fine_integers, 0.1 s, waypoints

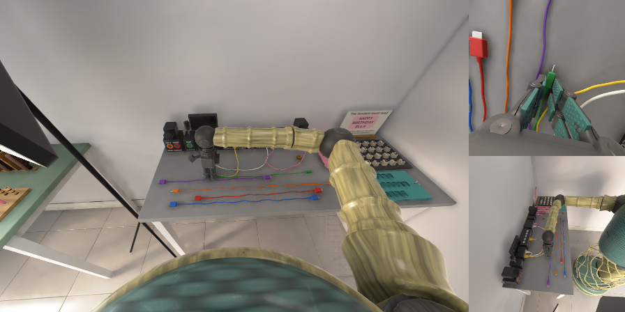R 633 90 25, 0 3 -100, 100 -10 0, 15. Base. Camera 132 -4 644, 71 -3 -71, -5 -100 0
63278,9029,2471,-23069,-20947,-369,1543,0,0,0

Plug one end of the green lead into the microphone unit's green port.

63257,9067,2482,-23173,-20871,-364,0,34,0,-5
